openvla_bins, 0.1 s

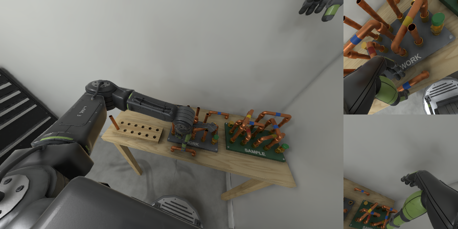R 341 -244 269, 0 68 73, 36 -69 63, 96, tips 15 -12 123, 21 106 124, 4 106 125, -13 107 122, -28 104 102. L 60 150 562, -9 91 41, -20 39 -90, 30, tips 15 -24 124, 23 -70 125, 6 -69 126, -10 -40 66, -22 -39 59. Base. Camera 556, 0 -68 -74

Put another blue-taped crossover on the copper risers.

128 128 128 128 128 128 255 128 128 128 128 128 128 128 128 128 128 128 128 128 128 128 128 128 128 128 128 128 81 128 128 128 128 128 128 128 128 128 128 128 128 128 128 128 128 128 128
